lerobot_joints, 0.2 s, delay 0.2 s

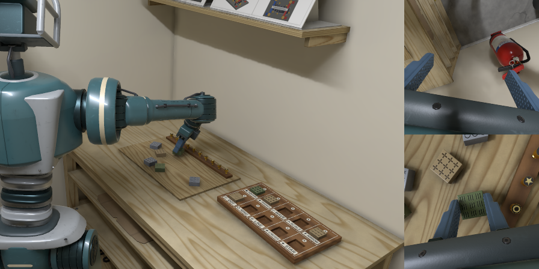R joints 74 60 -95 61 -63 62 -75, 533 -426 926, 17 37 -91, 91 -41 0, 37. L joints 157 37 -113 101 -36 102 -121, 317 156 1372, 0 0 -100, 0 100 0, 110. Torso joints 490. Base. Camera -1032 -379 1688, 91 -8 -41, -7 -100 5
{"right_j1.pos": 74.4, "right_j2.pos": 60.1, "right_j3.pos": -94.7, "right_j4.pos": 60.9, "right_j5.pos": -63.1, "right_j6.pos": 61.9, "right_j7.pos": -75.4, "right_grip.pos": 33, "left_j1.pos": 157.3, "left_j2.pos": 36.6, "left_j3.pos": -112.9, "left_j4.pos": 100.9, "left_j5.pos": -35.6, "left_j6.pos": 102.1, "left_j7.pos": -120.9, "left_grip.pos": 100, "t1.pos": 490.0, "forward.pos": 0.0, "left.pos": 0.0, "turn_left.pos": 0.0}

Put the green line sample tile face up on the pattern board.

{"right_j1.pos": 76.0, "right_j2.pos": 75.2, "right_j3.pos": -96.0, "right_j4.pos": 79.4, "right_j5.pos": -68.6, "right_j6.pos": 55.5, "right_j7.pos": -57.6, "right_grip.pos": 18, "left_j1.pos": 157.3, "left_j2.pos": 36.6, "left_j3.pos": -112.9, "left_j4.pos": 100.9, "left_j5.pos": -35.6, "left_j6.pos": 102.1, "left_j7.pos": -120.9, "left_grip.pos": 100, "t1.pos": 490.0, "forward.pos": 0.0, "left.pos": 0.1, "turn_left.pos": 0.0}
